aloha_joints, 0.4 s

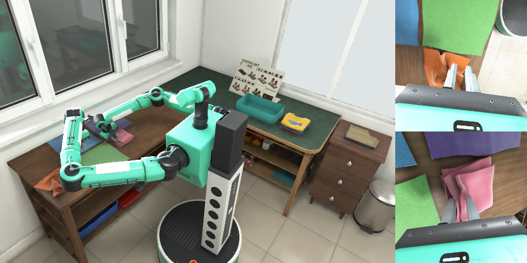R joints 99 -11 -119 53 -77 95 -118, 664 37 797, -2 -46 -89, -5 -89 46, 22. L joints 100 54 -85 98 97 -101 -50, 592 323 952, 1 -1 -100, -100 9 -1, 18. Torso joints 483. Base. Camera -528 1008 1963, 41 -69 -60, -84 -54 5
[1.740, 0.949, -1.489, 1.714, 1.698, -1.761, -0.881, 0.16, 1.724, -0.188, -2.078, 0.923, -1.343, 1.665, -2.067, 0.20, 0.483, 0.000, 0.000, 0.000]

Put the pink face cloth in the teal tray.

[1.740, 0.949, -1.488, 1.714, 1.699, -1.761, -0.881, 0.16, 1.735, -0.113, -1.987, 1.003, -1.318, 1.536, -2.043, 0.20, 0.483, 0.000, 0.000, 0.000]
